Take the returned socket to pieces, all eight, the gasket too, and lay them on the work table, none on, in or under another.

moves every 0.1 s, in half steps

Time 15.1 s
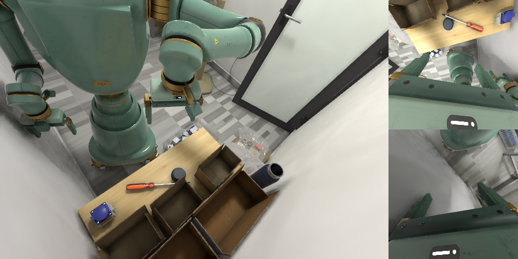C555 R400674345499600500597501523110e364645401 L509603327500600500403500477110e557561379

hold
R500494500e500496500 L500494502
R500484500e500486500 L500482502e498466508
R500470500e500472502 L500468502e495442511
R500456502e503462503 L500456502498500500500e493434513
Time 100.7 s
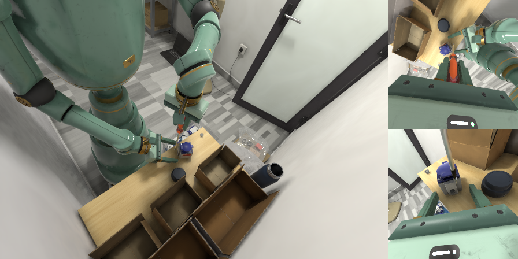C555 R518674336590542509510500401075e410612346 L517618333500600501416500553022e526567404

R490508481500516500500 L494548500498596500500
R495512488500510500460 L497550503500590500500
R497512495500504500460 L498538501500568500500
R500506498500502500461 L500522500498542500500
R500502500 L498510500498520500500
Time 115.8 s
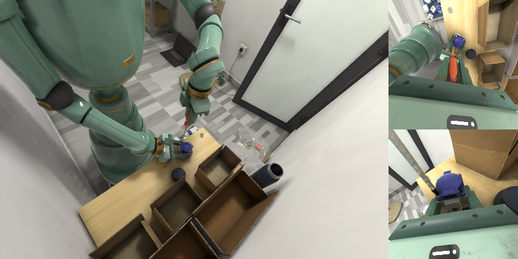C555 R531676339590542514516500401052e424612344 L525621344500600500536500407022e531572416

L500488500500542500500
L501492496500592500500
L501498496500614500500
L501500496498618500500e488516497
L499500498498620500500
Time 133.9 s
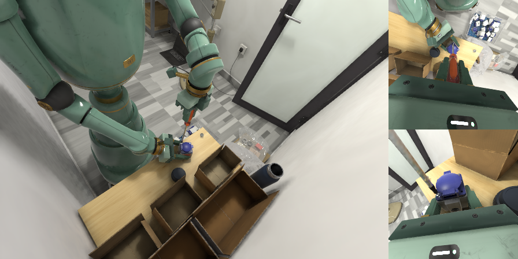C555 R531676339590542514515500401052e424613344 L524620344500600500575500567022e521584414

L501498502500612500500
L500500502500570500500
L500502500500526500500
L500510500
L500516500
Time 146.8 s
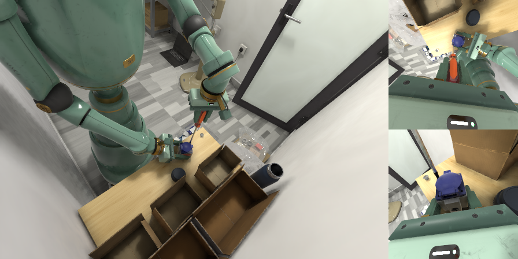C555 R531676340590542514516500401051e424613343 L534622344499600501404500471023e522582413

L503510503499376498500e496510507
L501510504498378500500e496510509
L501508504498378500500e496510509
L501508504498378500500e496510507
L499510504498378500500e496510507
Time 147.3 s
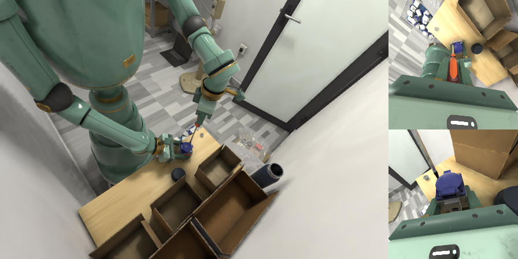C555 R531676340590542514516500401051e424613343 L535622345500600501485501401023e522582414

L497508503498386500500e496510507
L499498504498426500500
L499488504498480500500
L500488502498542500500
L500492500500592500500
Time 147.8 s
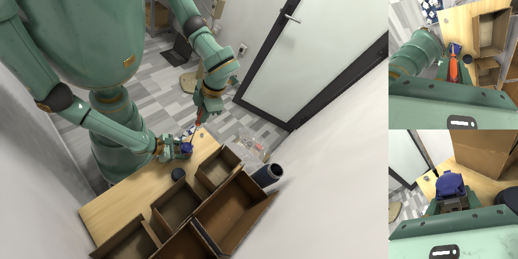C555 R531676340590542514516500401051e424613343 L535621346500600500524500403023e522583415

L499498496500614500500e496500493
L499498496500618500500
L499500498500620500500
L499498498498620500500
L497498497498620500500e493504496
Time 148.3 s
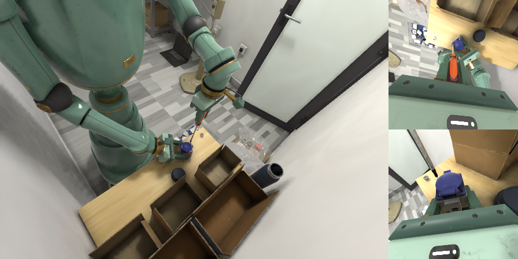C555 R531676340590542514516500401051e424613343 L535621345499600500425500434023e522582414

L497498497500620498500
L496500499500618498500
L496500499500620500500
L498500501498620500500
L496500501498620500500e494506500
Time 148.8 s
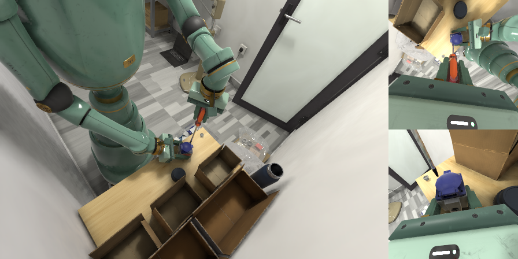C555 R531676340590542514516500401051e424613343 L534621344500600500408500539023e522583414

L495500503500620498500
L496498501500618498500
L497498503498618500500
L499500504498618500500e497506503
L499500504500620500500
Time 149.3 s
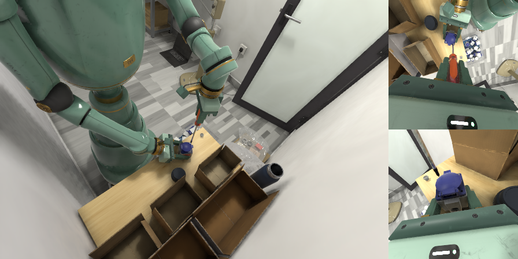C555 R531676340590542514516500401051e424613343 L533621345500600500494500600023e521584414

L499498504500620500500
L499498504500618500500e498506501
L501500504498620500500
L501500502498618500500
L501498502499612498500
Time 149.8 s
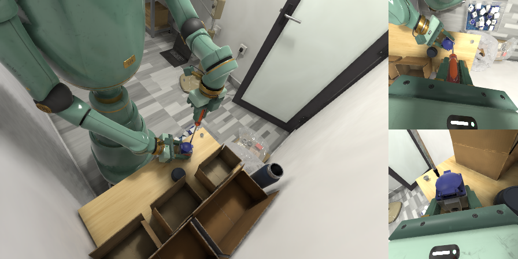C555 R531676340590542514516500401051e423613343 L533621346500600500587500549023e521585415

L500500502500570500500
L500504500
L500510500500504500500
L500514500
L500512502
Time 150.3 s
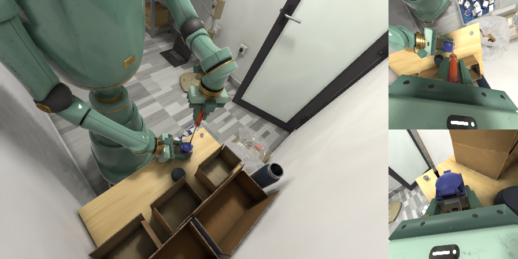C555 R531676339590542514515500401051e424613343 L534622346500600500598500519023e520585414

hold
hold
L500502502
L499492504e498502501
L499490504
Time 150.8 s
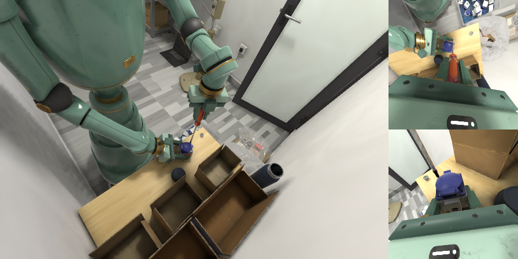C555 R531676340590542514516500401051e424613343 L534621346500600500598500519023e520585415

hold
L500500500
L500504500
L500508500
L500512500
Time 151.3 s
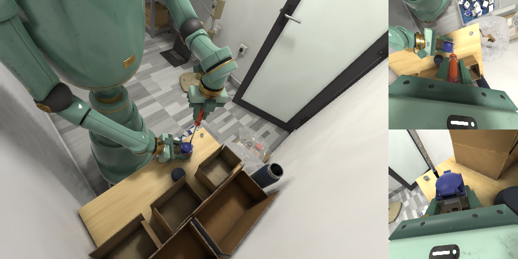C555 R531676339590542514515500401051e424613343 L534622346500600500598500519023e520585415

hold
hold
hold
L498508501500450500500
L496510501500400500500e491508502
L494510499500380500500e488510499
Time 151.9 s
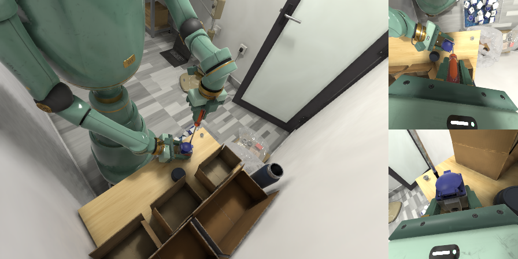C555 R531676339590542514516500401051e424613343 L533622346500600501586500551023e519585414

L495510497500378500500e488510497
L497510495500378500500e490508498
L499510496498378500500e490508500
L501510496498378500500e490508500
L501510496498376500500e490508500
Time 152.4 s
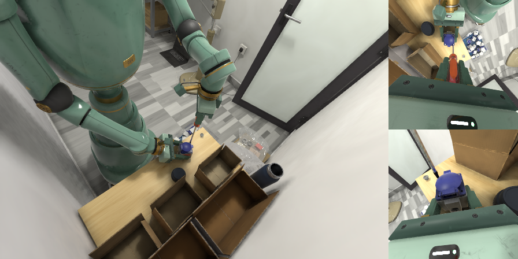C555 R531676339590542514516500401051e424613343 L533622345500600501492499600023e517585412

L503510497498378500500e490510500
L503510497498378500500e488510499
L504510499498376500500e500504506
L504510499496376499500e508500510
L506510501496378499500
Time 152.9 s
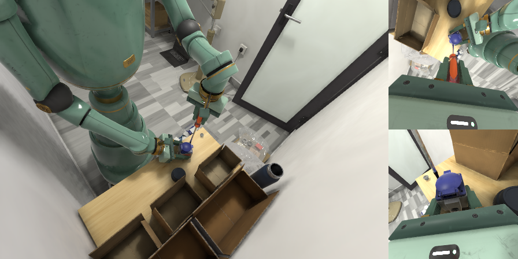C555 R531676339590542514516500401051e424613342 L534622344500600501407499536023e517585411

L506510501498378500500
L506510501498378500500
L505510503499378498500e487516503
L505510505499378498500e492514506
L502510507499376498500e505506514
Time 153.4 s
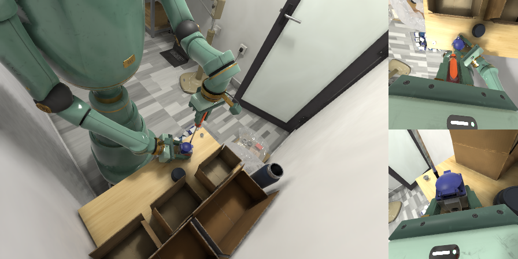C555 R531676339590542514516500401051e424613342 L535622344499600501426500432023e516586411

L502510507498376500500
L502510507498378500500
L500510506500376500500
L499508506500386498500
L499498506499428498500
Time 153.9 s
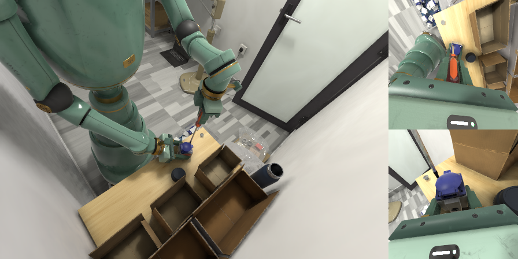C555 R531676340590542514516500401051e424613343 L535622346500600501526501403023e516586412

L499488504498480500500e510498509
L500488500498544500500e532480512
L501492496500592500500e529478507
L501498496500614500500e511488499
L499500496500618500500
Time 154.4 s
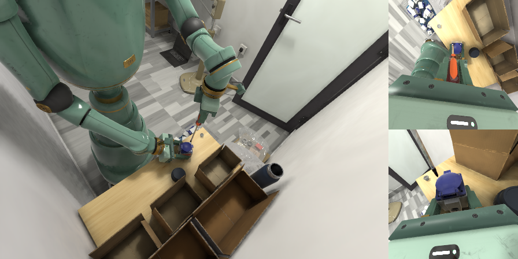C555 R531676340590542514516500401051e424613343 L535620345500600500481500402023e520584413

L497498495500618500500
L497498495500620500500
L497500497498618500500
L495500497498618500500e495504497
L494500499500618500500
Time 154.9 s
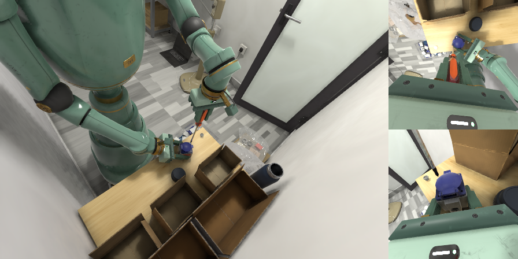C555 R531676340590542514516500401051e424613343 L535620344500600500404500474023e520583413

L494498500500620498500
L494498500499620498500
L493500502498620500500e496504501
L495500503500618500500
L495498503500618500500
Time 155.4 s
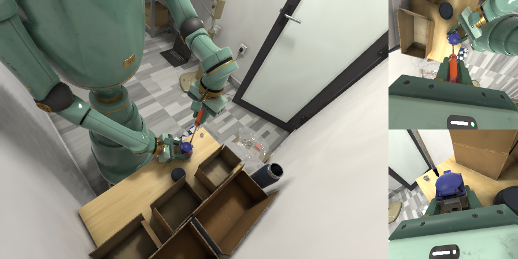C555 R531676340590542514516500401051e424612343 L533620344500600500434500575023e520583413

L497498505500618498500
L499500506499618498500e497508503
L499500506498620500500
L499500506500620500500
L500498506500620500500e498504501
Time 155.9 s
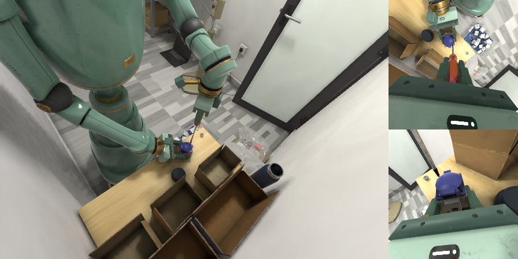C555 R531676340590542514516500401051e424613343 L533621346500600500538500593023e520584414

L503498505500620500500
L503500503498620500500
L503500503498612500500
L501500502500570500500
L500502502500524500500
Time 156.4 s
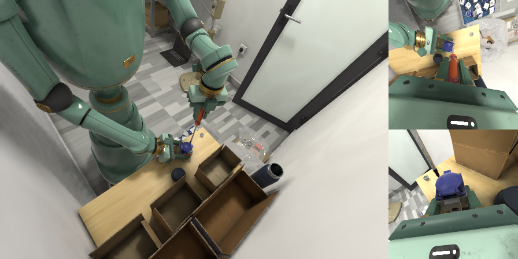C555 R531676340590542514516500401051e424613343 L534621347500600500598500522023e520585415

L500510500500504500500
L500514500
L500512502
L500512502
hold
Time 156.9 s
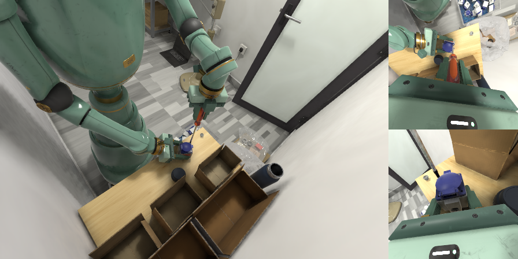C555 R531676339590542514515500401051e424613343 L534621347500600500598500520023e520585415

hold
L500502502
L497492503
L498492501e511492505
Le514488503
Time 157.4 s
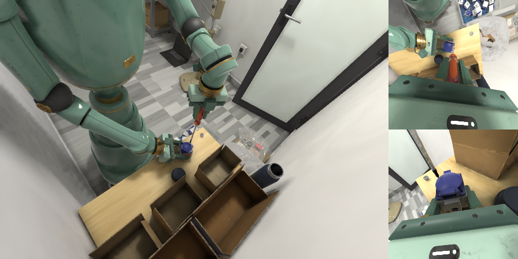C555 R531676340590542514516500401051e424613343 L533621347500600500598500520023e521584415

hold
L500502502
L500508502
L500512500
L500508500
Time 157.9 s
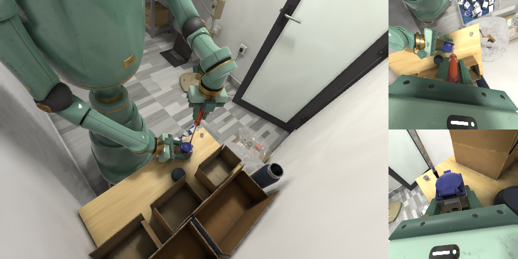C555 R531676340590542514516500401051e424613343 L533622347500600500598500520023e521584416

hold
hold
L496508499500450500500
L494510499500402500500
L495510497500382500500e494508500
L497510497498378500500e490510500
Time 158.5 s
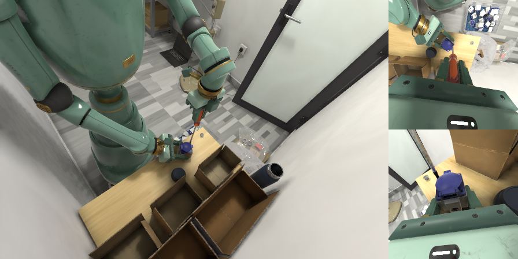C555 R531676340590542514516500401051e424613342 L533622346500600501572499569023e522584415

L497510495498376500500e490508498
L500510494498378500500e492504498
L500510494498378500500e494504499
L501510494498378500500e494506499
L503510495498378500500e494508499
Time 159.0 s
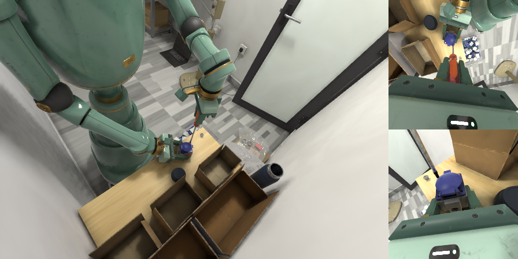C555 R531676340590542514516500401051e424612343 L533622345500600501469499595023e520583413

L505510497498378500500e494508500
L505510497498376500500e493508502
L507510498498378500500e493508502
L506510500498376500500e493508502
L506510501498376500500e493510504
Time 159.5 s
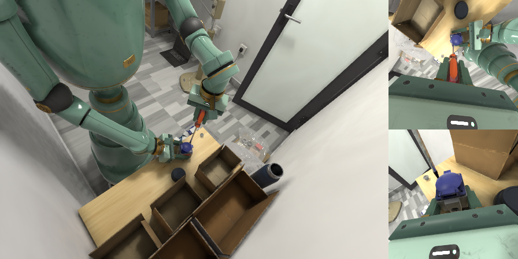C555 R531676340590542514516500401051e424613342 L534622344499600501401499514023e520583412

L505510503499378498500e492512506
L505510503499378498500e492512506
L505510505499378498500e492512506
L504508507499378498500e492514508
L504508507498378500500e492516508
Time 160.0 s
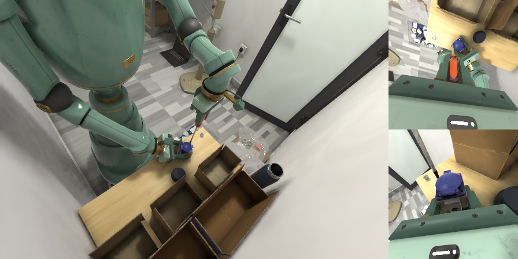C555 R531676340590542514516500401051e424613342 L535622345499600501443500418023e518584412

L502510507498376500500e490514508
L500508508499376498500e488514507
L498506508499386498500e490514508
L499498506498426500500e500506506
L501488502498480500500e515494508
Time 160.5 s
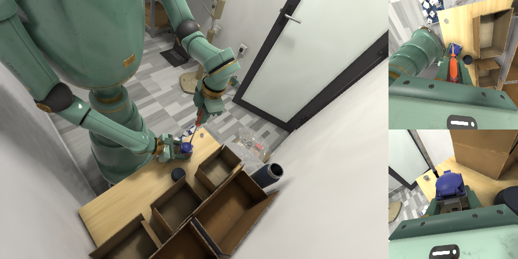C555 R531676340590542514516500401051e424612343 L535622346500600500536500407023e517586413

L500488498500544500500e518486502
L499494496500592500500
L500496494500612500500
L500498494500618500500
L497498495498622500500
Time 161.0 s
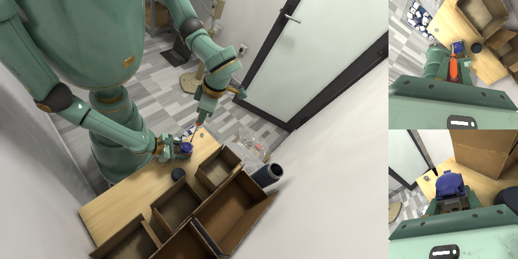C555 R531676340590542514516500401051e424613343 L535620345500600500460500408023e520584413

L497500495498620500500e495500495
L495500495500618498500
L493498496500618498500
L494498499498618500500
L494500500500620500500e498504500
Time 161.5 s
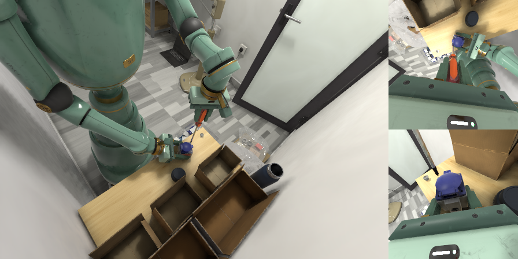C555 R531676339590542514516500401051e424612343 L534620344500600500400500495023e520583412

L494500500500620500500
L491498502500620500500
L493498504498620500500
L497500505498618500500
L497500505499618498500e495506503
